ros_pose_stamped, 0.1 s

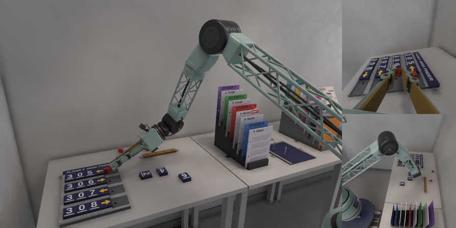R 883 382 84, 18 87 -46, 90 -34 -28, 22. Base. Camera -17 749 639, 75 -58 -31, -61 -79 0
pose: {position: {x: 0.8830, y: 0.3819, z: 0.0836}, orientation: {x: -0.742, y: -0.427, z: -0.344, w: 0.386}}
gripper: {position: 0.0219}
base: {forward: 0.0000, left: 0.0000, turn_left: 0.000}

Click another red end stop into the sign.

pose: {position: {x: 0.8708, y: 0.3957, z: 0.0767}, orientation: {x: -0.683, y: -0.480, z: -0.419, w: 0.358}}
gripper: {position: 0.0000}
